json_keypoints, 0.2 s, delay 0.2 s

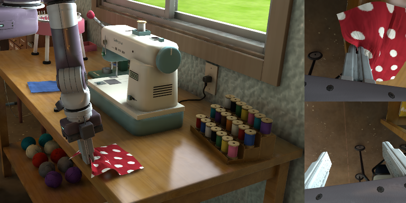R 404 -100 1009, 0 0 -100, 0 100 0, 94. L 405 191 777, 4 16 -99, 18 97 17, 2. Camera 1231 -336 1299, -70 63 -35, 66 75 4
{"right": {"points": [404.6, -100.4, 1129.1, 404.4, -157.5, 1009.1, 404.4, -43.5, 1009.1]}, "left": {"points": [400.2, 171.2, 895.1, 406.7, 201.4, 778.7, 402.8, 180.1, 775.0]}}

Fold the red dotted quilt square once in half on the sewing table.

{"right": {"points": [404.9, -100.2, 1128.9, 404.8, -157.3, 1009.0, 404.8, -43.3, 1008.9]}, "left": {"points": [409.6, 219.9, 906.9, 409.6, 218.8, 786.5, 406.1, 199.2, 788.4]}}
